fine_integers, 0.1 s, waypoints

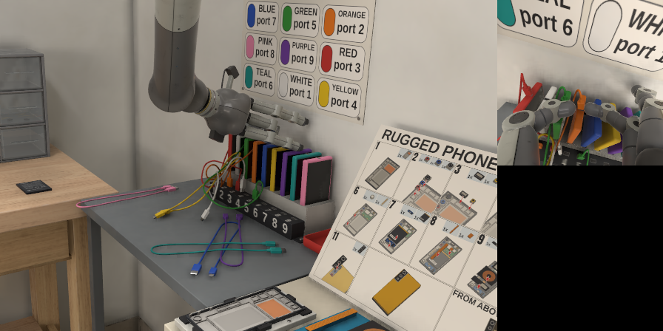R 803 -147 178, 86 -24 -44, -19 -97 17, 13, tips 0 -20 159, 30 98 175, 0 17 160, -30 105 170. Base. Camera -263 -810 473, 80 53 -29, 56 -83 4
80297,-14711,17828,24785,-1099,15028,1348,0,-1978,15865,3034,9753,17476,0,1700,16014,-3034,10519,16978,0,0,0

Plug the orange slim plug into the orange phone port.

80297,-14711,18328,25120,-1421,15248,1595,0,-2086,15857,3034,11753,16276,0,1885,16016,-3034,12419,15678,-14,-1,3
